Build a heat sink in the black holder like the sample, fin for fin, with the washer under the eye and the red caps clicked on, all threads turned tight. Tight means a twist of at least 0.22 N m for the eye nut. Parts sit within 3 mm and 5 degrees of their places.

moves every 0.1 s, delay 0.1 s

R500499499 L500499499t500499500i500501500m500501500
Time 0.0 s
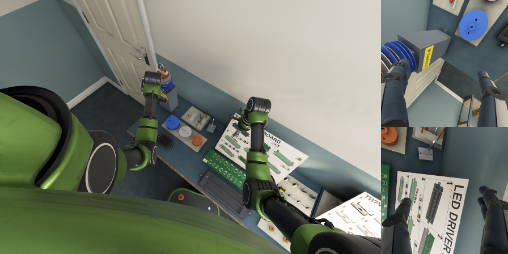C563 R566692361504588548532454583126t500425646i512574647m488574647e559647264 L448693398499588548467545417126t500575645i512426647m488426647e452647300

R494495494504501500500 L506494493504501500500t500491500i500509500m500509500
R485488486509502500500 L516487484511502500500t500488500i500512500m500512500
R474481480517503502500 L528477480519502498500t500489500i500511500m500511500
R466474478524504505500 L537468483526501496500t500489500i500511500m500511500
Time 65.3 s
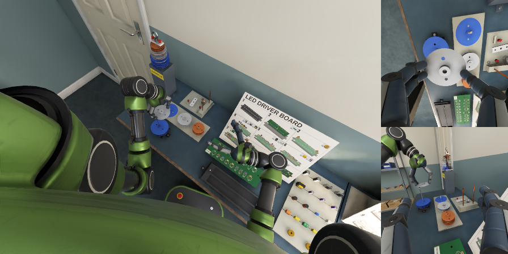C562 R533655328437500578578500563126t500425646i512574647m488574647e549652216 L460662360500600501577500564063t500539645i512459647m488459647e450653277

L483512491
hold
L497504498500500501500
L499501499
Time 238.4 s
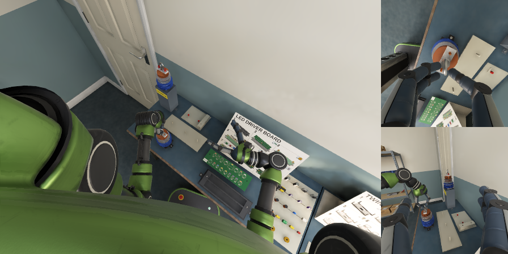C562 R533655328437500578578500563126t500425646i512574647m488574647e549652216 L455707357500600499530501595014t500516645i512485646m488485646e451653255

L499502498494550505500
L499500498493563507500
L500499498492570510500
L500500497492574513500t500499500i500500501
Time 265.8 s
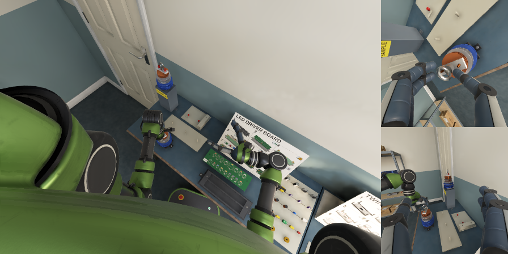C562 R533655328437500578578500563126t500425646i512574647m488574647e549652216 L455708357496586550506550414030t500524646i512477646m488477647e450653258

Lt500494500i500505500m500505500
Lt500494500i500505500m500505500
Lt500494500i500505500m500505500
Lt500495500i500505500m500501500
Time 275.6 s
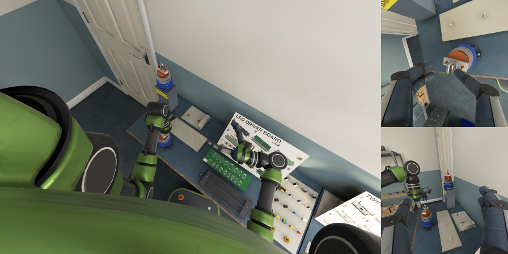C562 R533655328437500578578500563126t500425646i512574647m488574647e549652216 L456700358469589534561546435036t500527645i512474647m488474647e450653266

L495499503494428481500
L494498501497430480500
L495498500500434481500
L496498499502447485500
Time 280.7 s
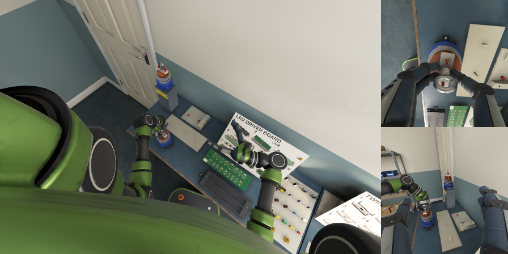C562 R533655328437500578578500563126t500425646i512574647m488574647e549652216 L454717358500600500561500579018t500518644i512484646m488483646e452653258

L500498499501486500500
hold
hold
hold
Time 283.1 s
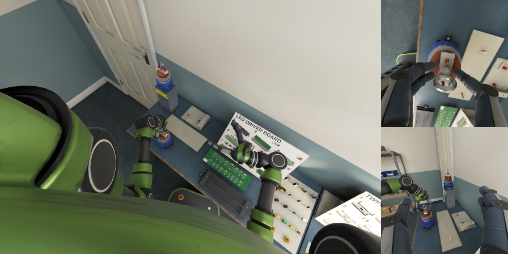C562 R533655328437500578578500563126t500425646i512574647m488574647e549652216 L454717358500600501549500587036t500527646i512474646m488474647e452653256

L495488501498499501500
L495477502497500501500
L497470501
L498464500
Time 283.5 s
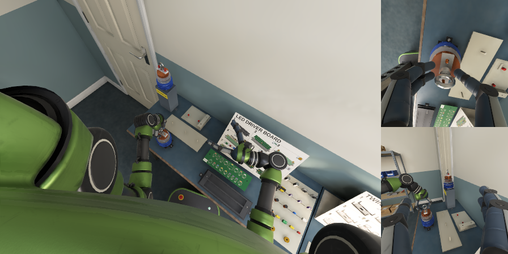C562 R533655328437500578578500563126t500425646i512574647m488574647e549652216 L452713358499600498548502588036t500527646i512474646m488474647e452653257

L499464499
L500468499499507501500
L501476500498516502500
L502485501496533504500
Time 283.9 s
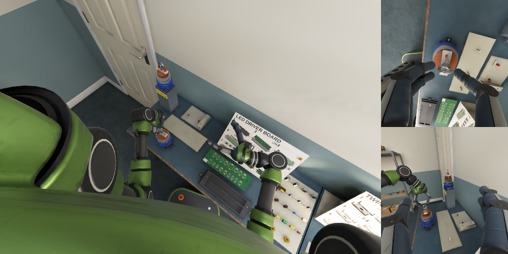C562 R533655328437500578578500563126t500425646i512574647m488574647e549652216 L452703358498600498551503586036t500527646i512474646m488474647e451653258

L503492501493548507500
L504497502492561511500
L506499501492569514500
L507499500494573517500
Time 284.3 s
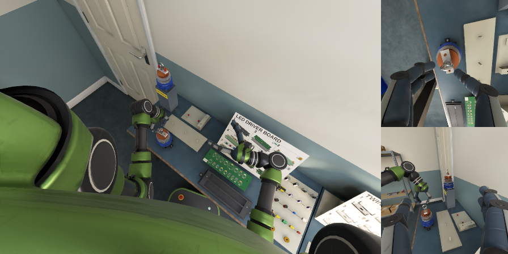C562 R533655328437500578578500563126t500425646i512574647m488574647e549652216 L453700359487599494585514551036t500527646i512474646m488474647e451653266

L507499497497574519500
L507499495501574520500
L506499494504574519500
L505499492507575517500
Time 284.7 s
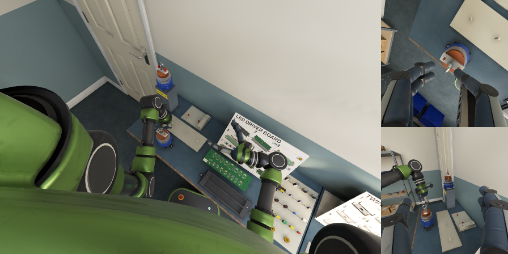C562 R533655328437500578578500563126t500425646i512574647m488574647e549652216 L454700358468594510592534478036t500527646i512474646m488474647e451653271

L503499491509574514500
L501499491509573510500
L499499492508569506500
L499499493505557504500
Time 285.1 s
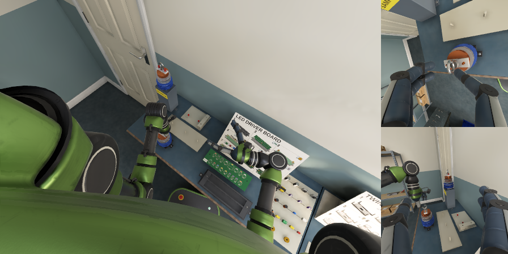C562 R533655328437500578578500563126t500425646i512574647m488574647e549652216 L455700357475587543546549426036t500527646i512474646m488474647e450653263

L499501495503542502500
L500507497500525501500
L500515499498513500500
L500520499497505500500
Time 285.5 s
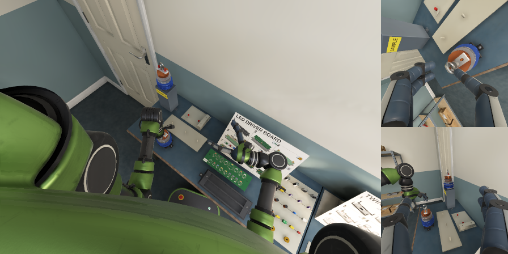C562 R533655328437500578578500563126t500425646i512574647m488574647e549652216 L455701357495585552509552415036t500527646i512474646m488474647e450653257

L500521500
L500517499
L500512499
hold
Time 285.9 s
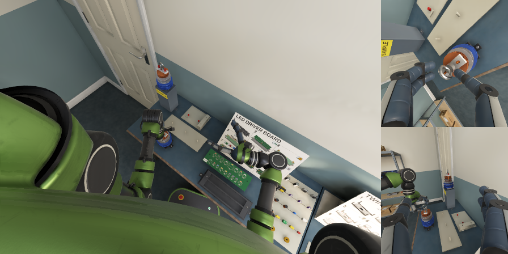C562 R533655328437500578578500563126t500425646i512574647m488574647e549652216 L455707357496586550507550414036t500527646i512474646m488474647e450653258

hold
hold
hold
L499500499500503500500t500495500i500504500m500504500
L499501498500506500500m500505500
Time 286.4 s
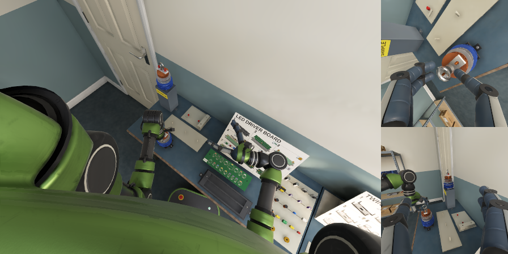C562 R533655328437500578578500563126t500425646i512574647m488574647e549652216 L455708357496586550507550414036t500527646i512474646m488474647e450653258

L499502498500508500500t500495500i500504500m500505500
L499502498500508500500t500495500i500504500m500505500
L499501499500506500500t500495500i500504500m500505500
Lt500495500i500504500m500505500
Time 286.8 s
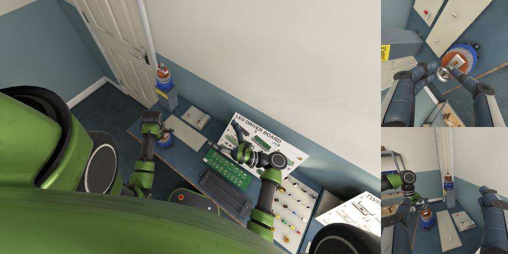C562 R533655328437500578578500563126t500425646i512574647m488574647e549652216 L455709356500587550500550413023t500520646i512479646m488480647e450653257

Lt500495500i500504500m500505500
L500499499t500495500i500504500m500505500
Lt500495500i500504500m500505500
Li500504500m500506500
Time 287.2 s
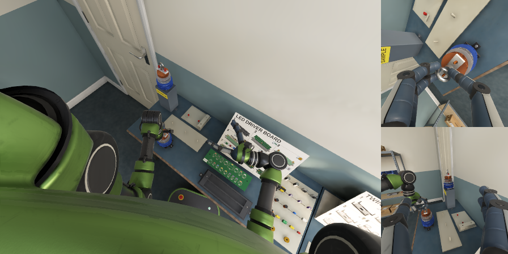C562 R533655328437500578578500563126t500425646i512574647m488574647e549652216 L455709356501587550498550413013t500514646i512484646m488485647e450653258

Lt500499499i500504500
Lt500499499i500502500m500502499
L500499499500501500500t500491496i500505498m500508496
L500499498500504500500t500484493i500509496m500513494
L499499498500508500500t500484493i500511495m500514494
L498499498500514500500t500492497i500505498m500509497
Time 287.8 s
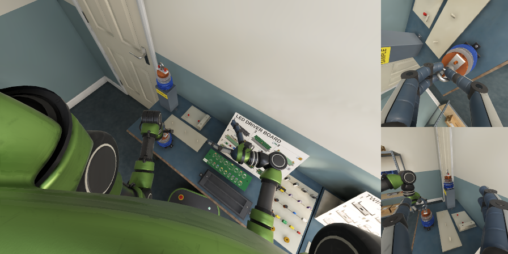C562 R533655328437500578578500563126t500425646i512574647m488574647e549652216 L455709356502587550497550413000t500505642i512491645m488490646e450653258

L498499498500519500500t500501501i500499501m500503499
L498499498500523500500t500502501i500498501
L498499498499523501500t500502501m500503499
L498499498499520501500t500503501i500499501m500502500
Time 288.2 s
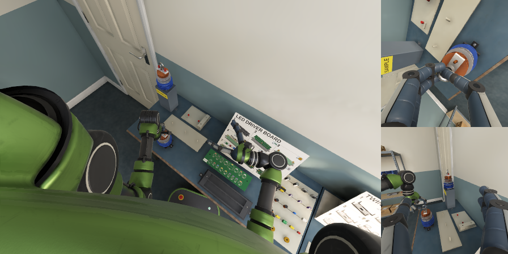C562 R533655328437500578578500563126t500425646i512574647m488574647e549652216 L455709356510587549483550415000t500503642i512493644m488492645e451653258

L499499498499515501500i500498501
L499499498500510501500t500503502m500501500
Lt500503502i500498501
L499500498500505501500t500504502m500499500
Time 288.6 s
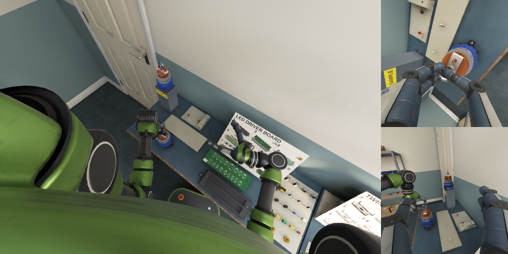C562 R533655328437500578578500563126t500425646i512574647m488574647e549652216 L455709356518587546468549419000t500505643i512491645m488492646e451653259

L500499499500500500500
hold
hold
hold
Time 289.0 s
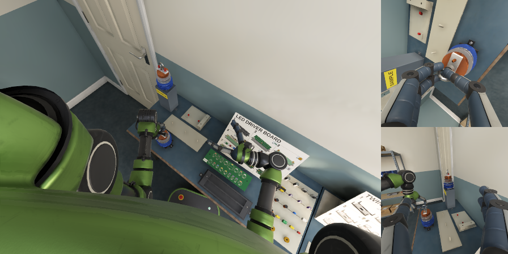C562 R533655328437500578578500563126t500425646i512574647m488574647e549652216 L454709356518587545468549419000t500505643i512490646m488492646e451653259

hold
L500500498501497500500
L501500498501493500500t500507502i500497500m500496500
L501500498502489500500t500515503i500490501m500489501
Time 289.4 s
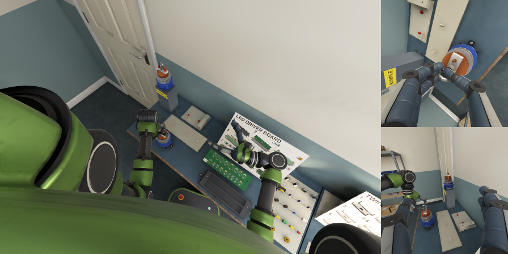C562 R533655328437500578578500563126t500425646i512574647m488574647e549652216 L454709356517587546470549418000t500505643i512490646m488492646e451653259

L502500498501488500500t500519502i500486501m500484501
L501500498501491500500t500520502i500487500m500483501
Lt500518501i500492500m500487500
L500497499t500507500m500493500
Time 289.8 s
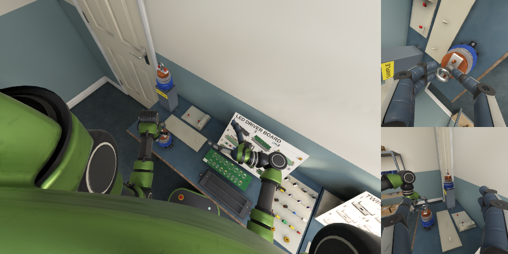C562 R533655328437500578578500563126t500425646i512574647m488574647e549652216 L455709356512587548479550416031t500524645i512476647m488476647e451653258

L500495500t500501500m500499500
L500493500
L500490499
L500484499
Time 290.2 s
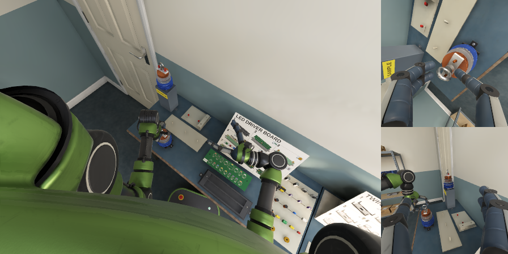C562 R533655328437500578578500563126t500425646i512574647m488574647e549652216 L455708356511587549480550416037t500528645i512474647m488473647e451653258

L500479499501498500500m500501500
L500478499502492500500
L501481499504482499500
L503487500503465499500
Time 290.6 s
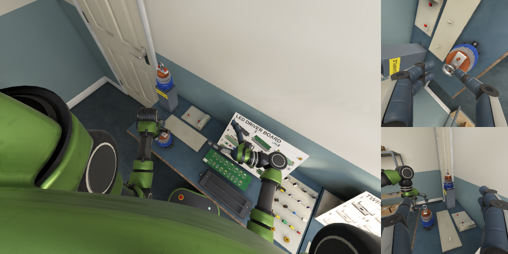C562 R533655328437500578578500563126t500425646i512574647m488574647e549652216 L455702356509586550483551416036t500527645i512474647m488474647e451653257

L504493501501449499500
L504497503497436498500
L503499505493428497500
L501500506490424493500
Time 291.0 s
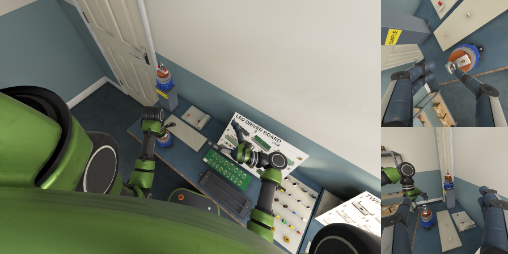C562 R533655328437500578578500563126t500425646i512574647m488574647e549652217 L455700358484586549528552419036t500527645i512474647m488474647e450653258

L499500506489422489500
L498500505490422484500
L496499504491422481500
L495498502495424479500
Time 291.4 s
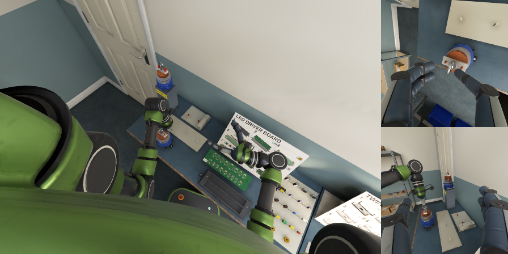C562 R533655328437500578578500563126t500425646i512574647m488574647e549652216 L454700359466592517585538462036t500527645i512474647m488474647e451653269

L494498500498428479500
L495498499501441483500
L497498498503456486500
L499497495505473485500
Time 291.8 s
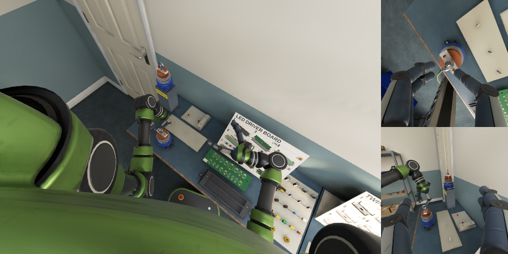C562 R533655328437500578578500563126t500425646i512574647m488574647e549652216 L453700359482598495594519530036t500527645i512474647m488474647e451653271

L500496492507486483500
L499495493507494486500
hold
hold
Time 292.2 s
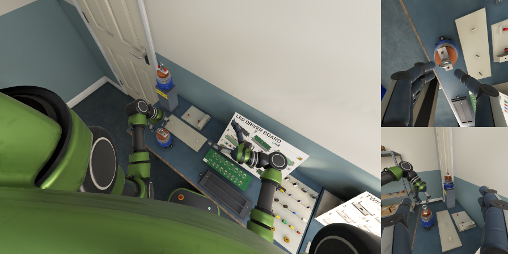C562 R533655328437500578578500563126t500425646i512574647m488574647e549652216 L453699358498600499589502546036t500527645i512474647m488474647e451653265

hold
hold
hold
L501502502496508509500
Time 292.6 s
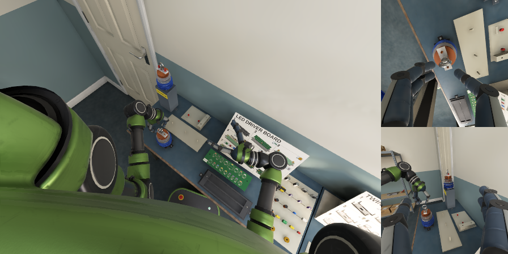C562 R533655328437500578578500563126t500425646i512574647m488574647e549652216 L453699357500600500589500547036t500527645i512474647m488474647e451653264

L502504505493517517500
L504504505494534523500
L505502503496550523500
L506500499499563522500
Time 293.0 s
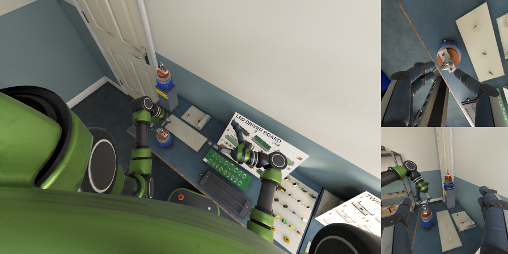C562 R533655328437500578578500563126t500425646i512574647m488574647e549652216 L454700359484599497595517527036t500527645i512474647m488474647e451653269

L506500496502570521500
L506499493505574520500
L505499491508575517500
L503499490509576514500
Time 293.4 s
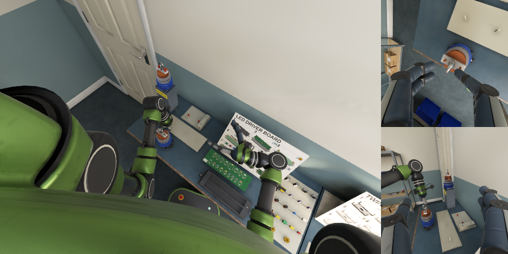C562 R533655328437500578578500563126t500425646i512574647m488574647e549652216 L455700358466592519583539460036t500527645i512474647m488474647e451653270

L501499491510576510500
L499499492508575506500
L497499493506571503500
L497499494503558502500
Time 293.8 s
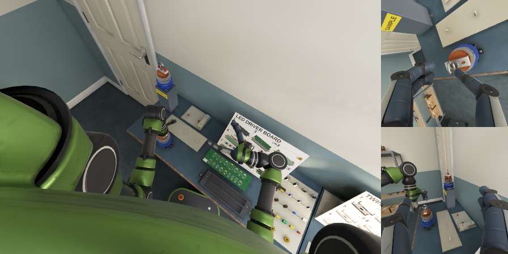C562 R533655328437500578578500563126t500425646i512574647m488574647e549652216 L455700357485586549527552419036t500527645i512474647m488474647e450653260

L498501495501543501500
L499507497498526501500
L500515498497514501500
L500520499497506501500
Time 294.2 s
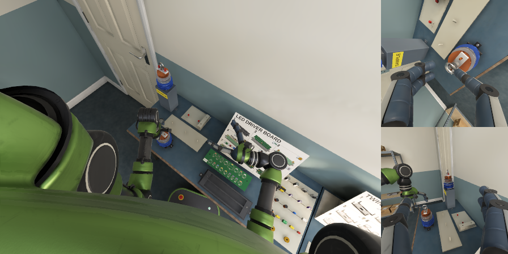C562 R533655328437500578578500563126t500425646i512574647m488574647e549652216 L455701356507585552488552416036t500527645i512474647m488474647e450653256

L500522499
L500517499
L500511499
hold
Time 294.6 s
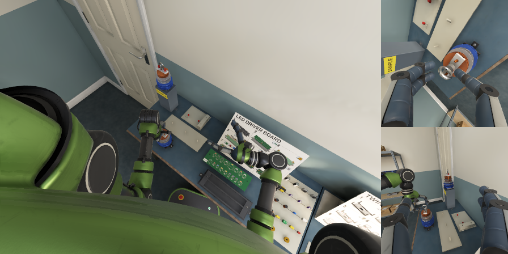C562 R533655328437500578578500563126t500425646i512574647m488574647e549652216 L455707356509586550485550415036t500527645i512474647m488474647e450653257

L500502499
hold
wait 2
L500501499500498500500t500495500i500505500m500505500
L500502499500497500500
